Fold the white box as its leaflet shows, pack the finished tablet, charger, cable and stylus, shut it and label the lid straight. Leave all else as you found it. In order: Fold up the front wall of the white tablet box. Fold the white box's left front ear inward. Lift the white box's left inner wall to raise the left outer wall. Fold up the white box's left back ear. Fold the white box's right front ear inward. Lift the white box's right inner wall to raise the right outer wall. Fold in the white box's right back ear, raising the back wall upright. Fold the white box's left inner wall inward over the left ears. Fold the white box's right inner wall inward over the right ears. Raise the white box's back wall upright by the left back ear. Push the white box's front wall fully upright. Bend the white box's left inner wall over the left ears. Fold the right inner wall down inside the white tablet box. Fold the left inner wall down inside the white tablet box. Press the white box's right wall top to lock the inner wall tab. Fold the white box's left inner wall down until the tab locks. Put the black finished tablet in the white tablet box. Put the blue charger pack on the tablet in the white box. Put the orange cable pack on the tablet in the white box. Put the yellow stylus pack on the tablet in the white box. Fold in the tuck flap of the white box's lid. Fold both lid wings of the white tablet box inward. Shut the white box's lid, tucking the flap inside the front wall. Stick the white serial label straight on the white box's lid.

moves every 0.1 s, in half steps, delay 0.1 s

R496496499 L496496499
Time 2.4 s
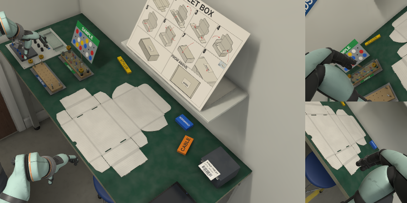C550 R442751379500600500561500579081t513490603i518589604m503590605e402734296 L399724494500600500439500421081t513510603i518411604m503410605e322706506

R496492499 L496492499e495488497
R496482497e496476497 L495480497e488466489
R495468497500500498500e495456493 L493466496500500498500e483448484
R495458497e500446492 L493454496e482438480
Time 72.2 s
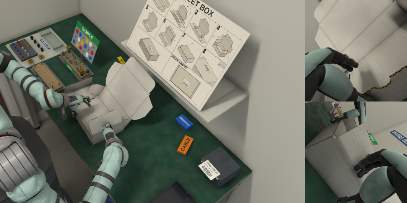C550 R476789442514585551454460579053t513508604i516577604m504570606e456763336 L439792477513598513429518432074t513503605i518418606m503416605e356747501

Ri504494501
Ri503494501 Lt500501500
R498502500498500498500i502495501 L498496500
R498502498i502494501
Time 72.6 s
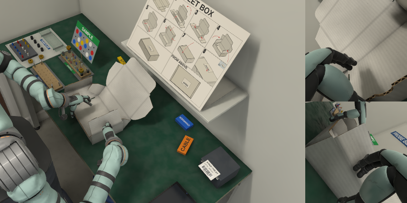C550 R476789443513585552455459579052t513508604i518574605m504570606e456763335 L439792478513598512429518432081t513510603i518413605m503413605e356747501

Lt500498501
Ri501494500
Ri501493499
Lt500497501
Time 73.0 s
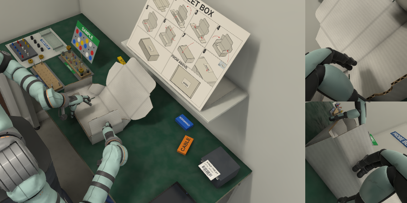C550 R476788443514584552455459579051t513508604i518573606m504570606e456763335 L439792477513598512429518432081t513510603i518413605m503413605e356747501

hold
Ri501495500
hold
R500506498496500497500i501495500 Lt500499500i500498499m500498500
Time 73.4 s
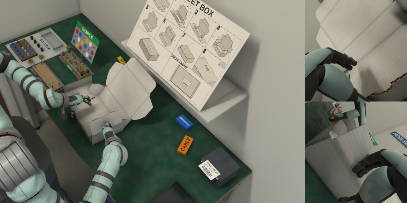C550 R476788443514584552455459579050t513508604i518570605m504570606e456763335 L439792477513598512429518432081t513509604i518413605m503413605e356747501

R498512498492498490500 L496500499
R498518498486496481500 L494500501t500500499
R498524498482494476500i502493501 L496500501500502500500t500501500i500499500
R498528498482494476500t500503500i503491501m500498500e496506511
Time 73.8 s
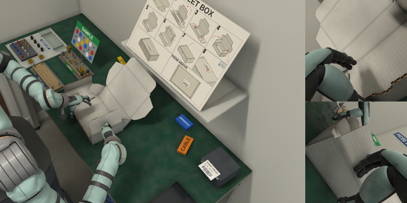C550 R476789442519585549451464580052t513508604i516576604m504570606e457763336 L438792477513598512429518432081t513508604i518412604m503411605e356747501

R502532500481494472500i503491501 L500498500500500500500t500501500
R506536501479494465500t500504500i505487501m500496499 Lt500501500
R510538502477494461500t500503500i506480503m500497500
R514540503479496463500t500503500i508486505m501499500
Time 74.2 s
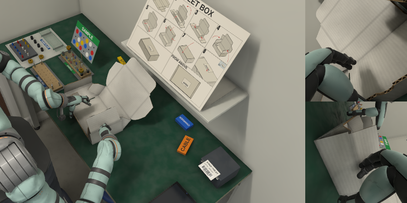C550 R475790442533583545443480579056t513511604i510590601m503568605e456763337 L438792477514598513429519432081t512511603i518411604m503411605e356747501

R516544501480498467500t500506500i509482506m501499500
R520546500482498470500t500505500 Lt501497501
R522542501483498474500t500505500i509476508 Lt501496502
R523546499484498478500t500504499i509474509m501499499 L507500506t501494502
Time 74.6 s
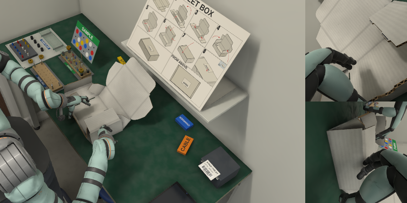C550 R477791442548576544438493578055t513516604i508600597m503567605e455764337 L437792477514598513429519432081t512514602i518411604m503411605e356747501

R525550499485498485500t500504499i510472510m501499500
R525550497486500489500t500504499i510470511m501499500 Lt501495502
R505502505500500502500i509470511 L505502505
Rt500499500i508471511 Lt502495502
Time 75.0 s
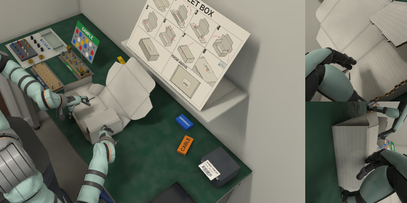C550 R478792442550572548436493577052t513520604i507604594m503565605e456763335 L437792477514598513429519432081t512511603i518411604m503411605e356747501

Rt500492501i506474507m500504500 L505500503
Rt500488501i505476505m500505500 Lt501496501
Ri507474505
R511514498i508469504
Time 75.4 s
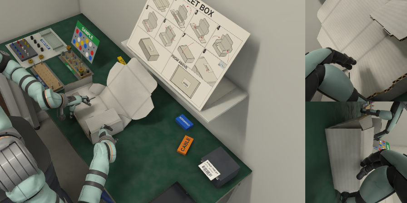C550 R477790443547572551436488576052t513515604i510593600m503567605e456763334 L438792477514598513429519432081t513509604i518411604m503411605e356747501

R511514498i508465503
R509512498i508461502 Lt500499500
Ri507458500 Lt499500500
R511514496i506456498
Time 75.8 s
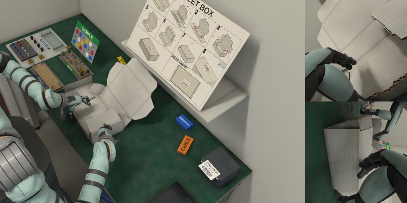C550 R477790443547572551436488576057t513510604i512590602m503569605e456763335 L438792477514598513429519432081t514508604i518411604m503411605e356747501

R511516496i505455495 Lt499501500
R511516496i504455493
R511516496489504494500i503456491 Lt500501500
R511516498i502460491 Lt500501500
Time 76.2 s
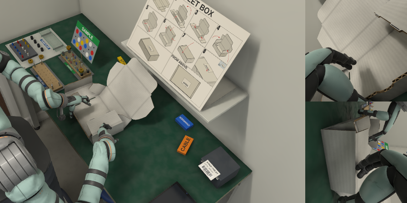C550 R477788443547572552435488575052t513509604i515578605m503569605e457762334 L438792477514598513429519432081t513509604i518411604m503411605e356747501

R511516498
R511518498i501467490
hold
Ri500470490
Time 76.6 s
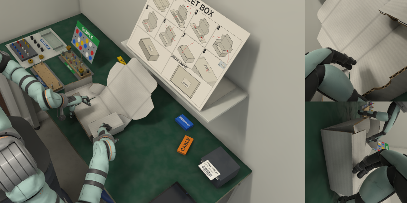C550 R477788443547572551435489575047t513509604i518569607m503569605e457762334 L438792477514598513429519432081t513510603i518411604m503411605e356747501

Ri499473490
Ri499475490
Ri499476491
Ri499477491
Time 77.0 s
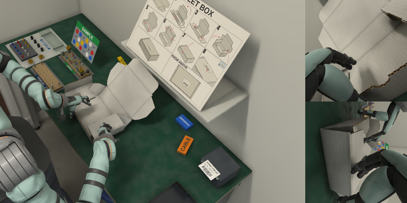C550 R477788443547572551435489575046t513509604i520566607m503569605e457762334 L438792477514598513429519432081t513510603i518411604m503411605e356747501

Ri499479492
Ri499480492
hold
Ri499481493 L502490502t500499500i500501500m500501500
Ri499481493 L501466504
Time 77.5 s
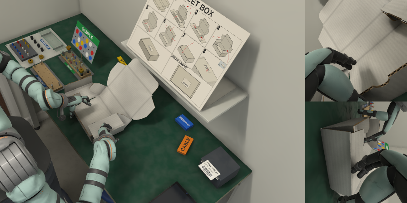C550 R477788443547572551435489575046t513509604i520567606m503569605e457762334 L438792477514598513429519432081t513510603i518411604m503411605e356747501

Ri499481493 L503452507500506502500t500497501i500503501m500504500
Ri499482493 L504458509501522504500m500503500
Ri499482494 L505468513501534506500t500496501i500505501m500503500e501440547
L509474518500536508500t500492502i500505501e500430549
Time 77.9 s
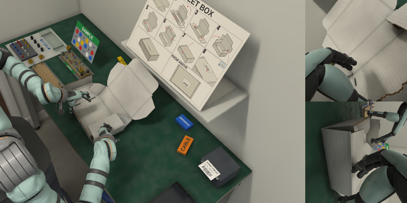C550 R477788443547572551435489575047t513509604i520568606m503569605e457762334 L438785478513598512426518435081t513508604i518413605m503413605e356743505

Ri499481494 L509476524500538508500t500499500i500500499
L511480527500538508500t500497500i500502500m500505500
L511484527500536508500t500493501i500504501m500503500
Ri499481494 L512486529498536508500t500501499i500501500m500501500
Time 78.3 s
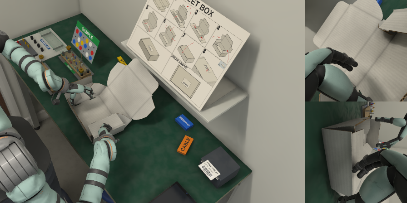C550 R477788443547572551435490575047t513509604i519569606m503569605e457762334 L440780482511599510410514459074t513503605i518417605m503415605e355729514

L512488531498536508500t500499499i500503499m500504500
L512488531500538508500t500500499m500505500
L512490529500538508500t500497500i500503500m500505500
L512490529500536508500t499495500i500506500m500505500
